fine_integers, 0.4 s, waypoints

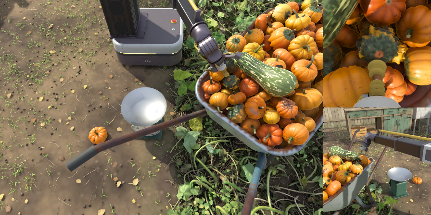R 474 -807 612, 55 -6 -83, -2 -100 5, 40. Camera 244 -1461 1393, -7 51 -86, 100 6 -4
47417,-80713,61187,29541,-93,8863,4000

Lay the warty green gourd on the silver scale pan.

49263,-80948,58338,29553,-88,8859,0
